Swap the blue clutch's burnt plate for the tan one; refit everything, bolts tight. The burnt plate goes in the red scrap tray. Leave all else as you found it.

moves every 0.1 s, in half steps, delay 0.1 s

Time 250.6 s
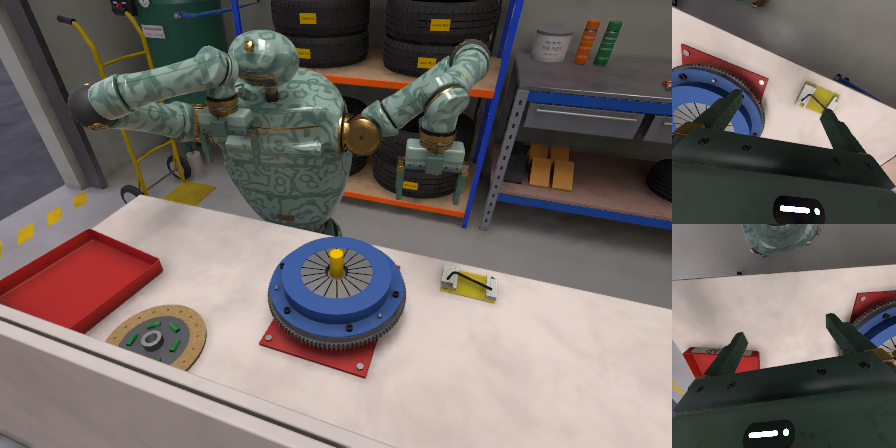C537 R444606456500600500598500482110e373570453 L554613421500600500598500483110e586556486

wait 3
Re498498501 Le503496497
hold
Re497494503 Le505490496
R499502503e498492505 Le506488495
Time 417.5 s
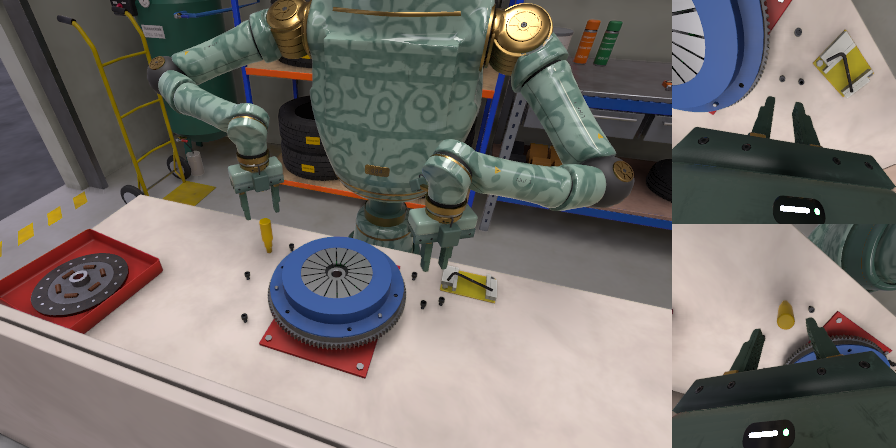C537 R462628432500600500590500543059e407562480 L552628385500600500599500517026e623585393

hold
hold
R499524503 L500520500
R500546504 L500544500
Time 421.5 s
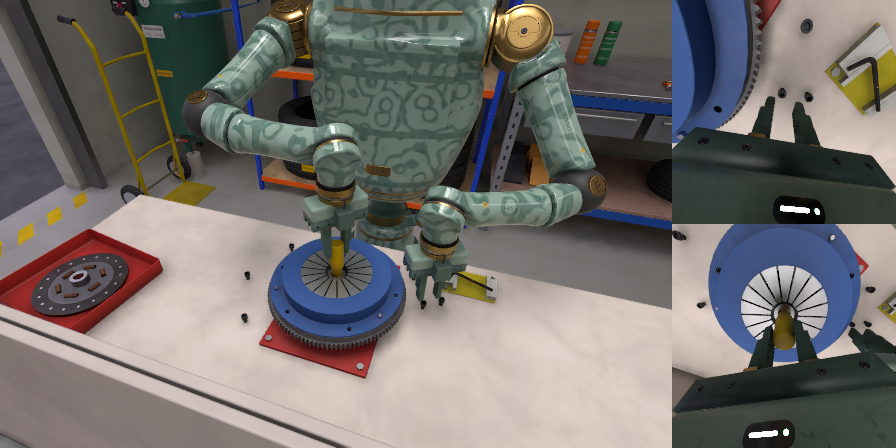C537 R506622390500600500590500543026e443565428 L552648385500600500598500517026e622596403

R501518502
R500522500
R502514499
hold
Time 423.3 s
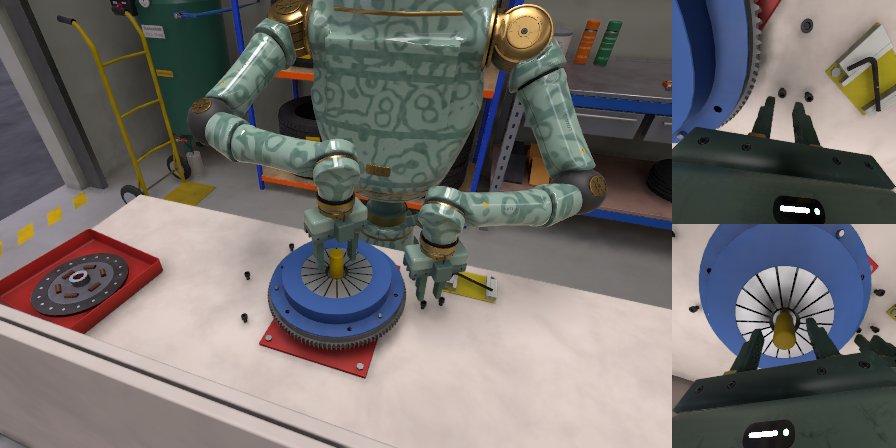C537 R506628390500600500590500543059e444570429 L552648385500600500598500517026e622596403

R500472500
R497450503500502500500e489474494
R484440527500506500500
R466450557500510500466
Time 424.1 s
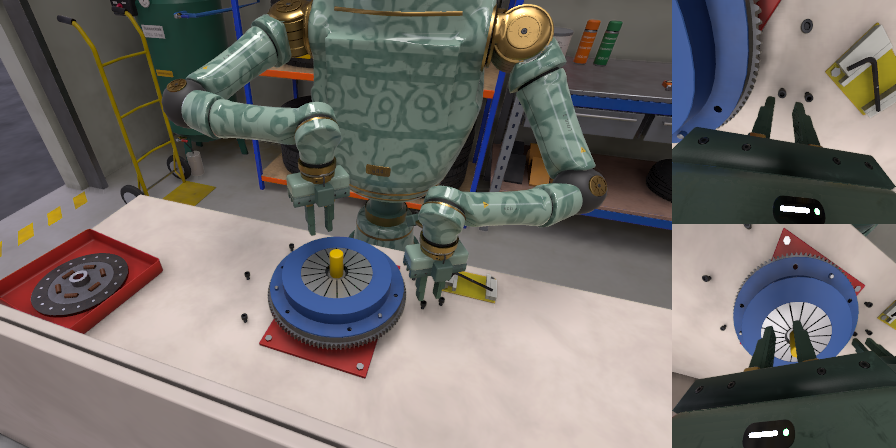C537 R496618405500600499594500534025e430563437 L552648385500600500598500517026e622596403

R440556601503516501500
R443558598501516502500
R450572584500514500500
R461584565500510500500
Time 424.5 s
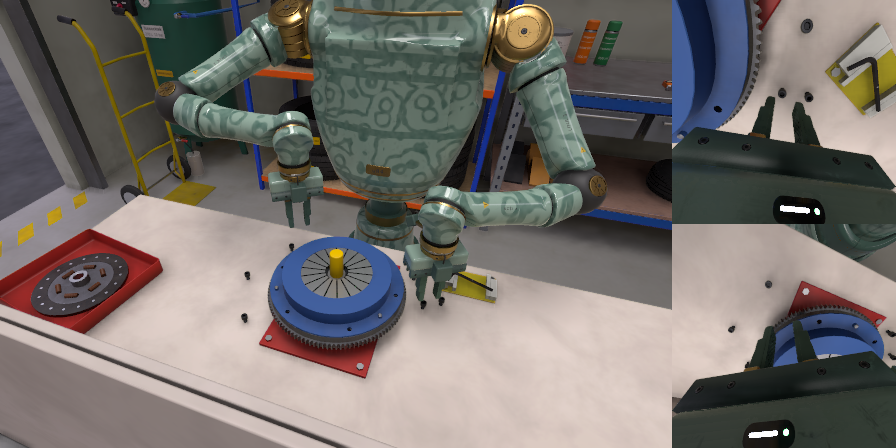C537 R483630426500600500597500522025e418569458 L552648385500600500598500517026e622596403

R480578538
R492562512
R500534500
hold
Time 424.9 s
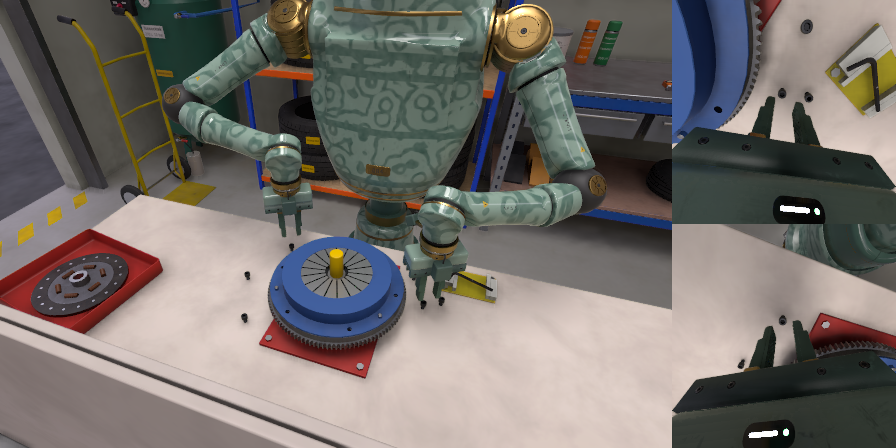C537 R477646434500600500598500518025e416575470 L552648385500600500598500517026e622596403

hold
hold
R497512499 L495514502
R495526498 L491530504
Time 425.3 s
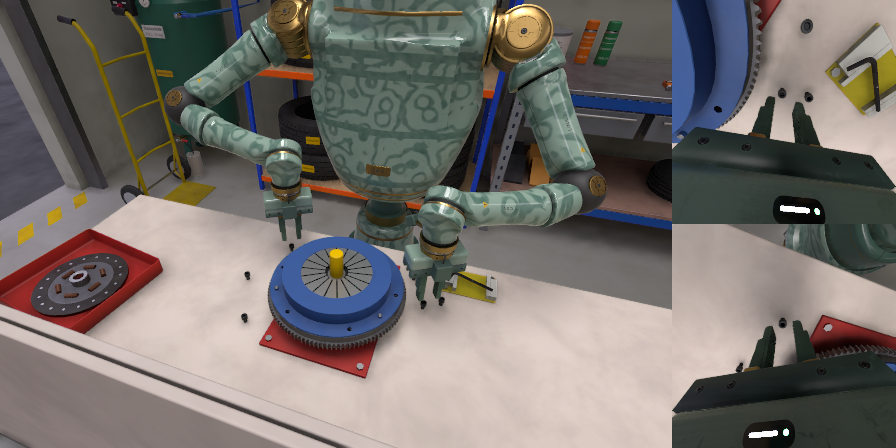C537 R477648434500600500598500518025e416576470 L552648385500600500598500517026e622596403

R496534500 L494538505
R498534501 L497534503
R501522502 L501522502
R501506502500500500475 L502508499498500501474
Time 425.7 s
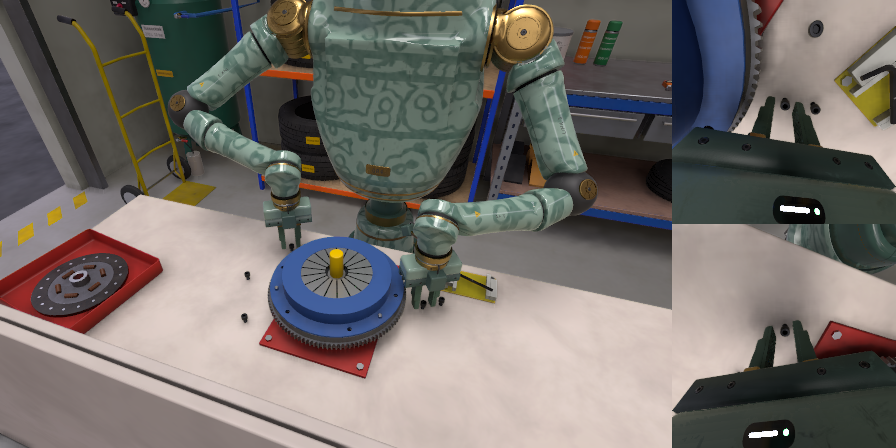C537 R477655434500600500598500518025e417579471 L550656385500600501598500517026e620598406

hold
hold
R500500500
R500496500 L500496500
R503472501 L501474502
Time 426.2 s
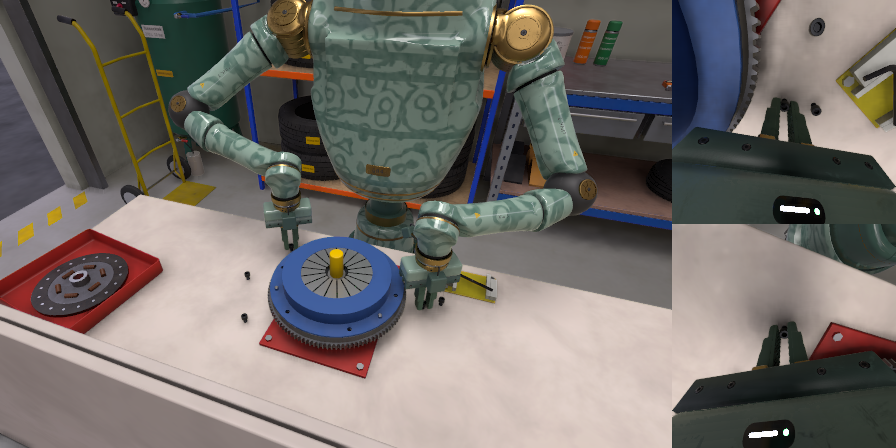C537 R477655434500600500598500518012e418579471 L551656385500600500598500517012e620599406

R506444499 L498452496
R536424497 L491440465
R568418490 L482438431
R586430468 L466444410
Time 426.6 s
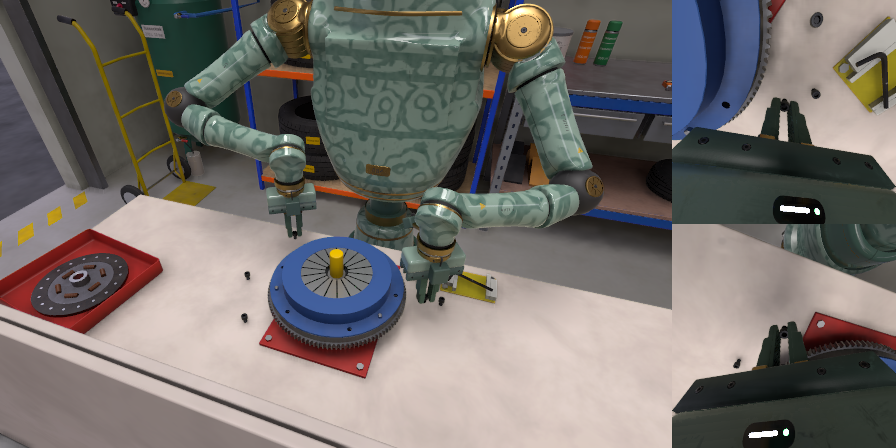C537 R482643434500600499598500518012e417576469 L549646380500600499599500517012e620596402

R588448447502500499500 L452456403500498500500
R571468444 L438462405
R551482453 L428466412e405476464
R526492475 L416470424
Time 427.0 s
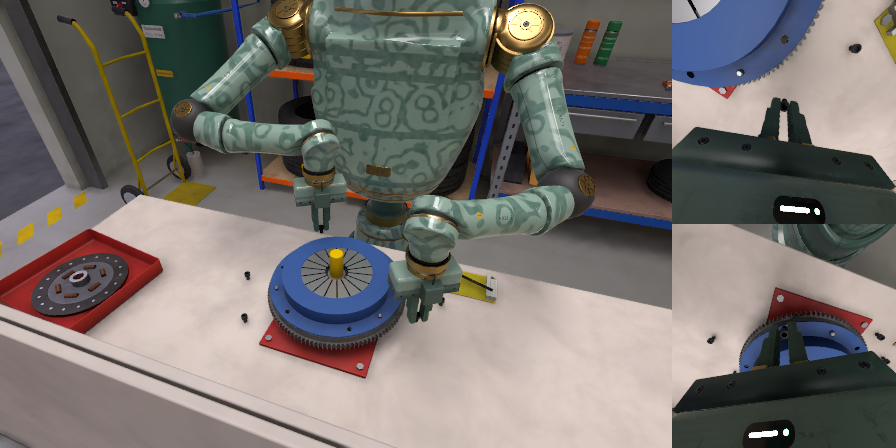C537 R498633424500600500598500518012e428576448 L539638360500600501598499518012e607589391

R508496494 L404476442
L400484483
L405490527
L428496545
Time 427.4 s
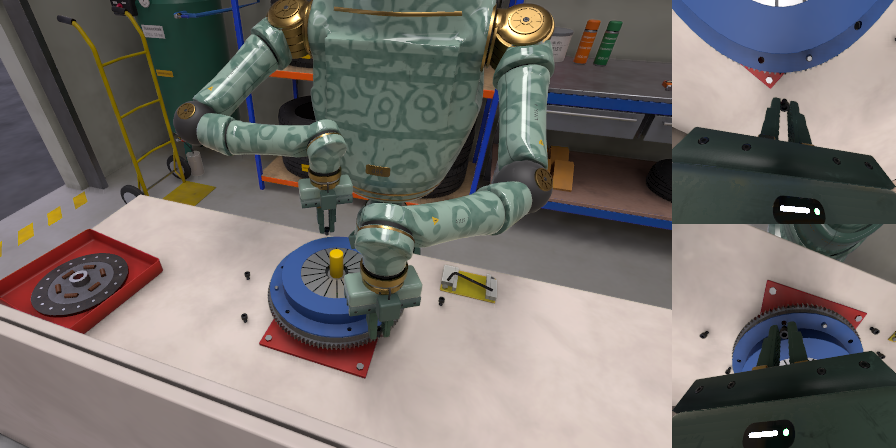C537 R500633422500600500598500518012e431576444 L519634352501600501598499518012e584583386

L453498541
L477500523
L492500508
hold
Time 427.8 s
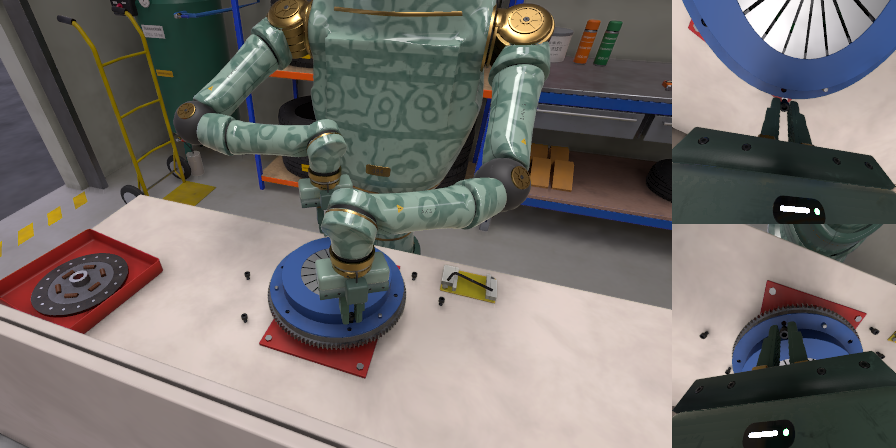C537 R500633422500600500598500518012e431576444 L510633358500600500598500518012e576583388

hold
R500512496 L499516507
R499524492 L496530511
R499526494 L495530509
R499520498 L497522503
